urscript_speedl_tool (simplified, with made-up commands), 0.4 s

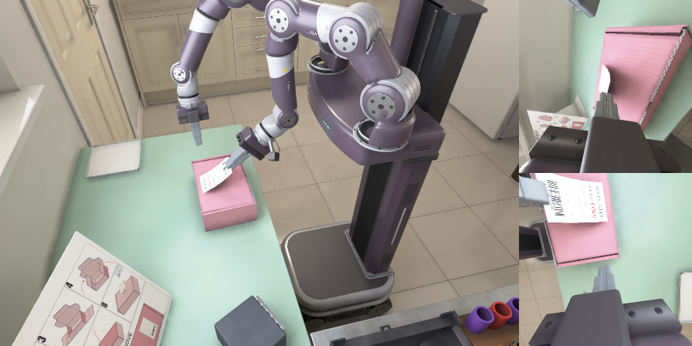R -223 691 905, 7 97 -25, -96 0 -27, 0. L -109 694 788, -74 64 -19, 62 77 17, 0. Base. Camera 833, -2 68 73, 100 3 0

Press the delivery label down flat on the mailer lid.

right: speedl(in_tool([0.058, -0.002, 0.017, 0.00, 0.00, 0.00]), a=5)
right: rq_move(255)
left: speedl(in_tool([0.001, 0.039, 0.008, 0.00, 0.00, 0.00]), a=5)
left: rq_move(255)
set_base([0.000, 0.000, 0.000])
